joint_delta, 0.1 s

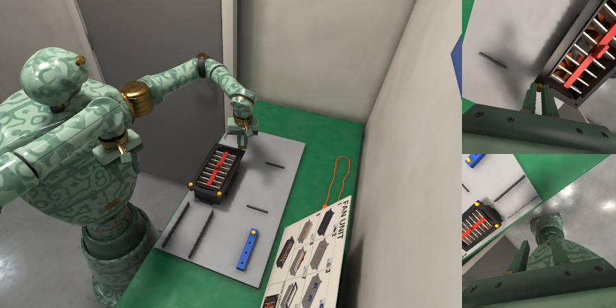R joints 132 9 -86 108 -91 107 -111, 312 30 293, 0 1 -100, -4 -100 -1, 40. L joints 99 93 -89 116 -125 110 -64, 368 469 118, 0 0 -100, -78 -63 0, 12. Torso joints 294. Camera 887 -198 918, -46 53 -71, 76 65 -1

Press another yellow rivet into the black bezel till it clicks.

L500500500499500499501488
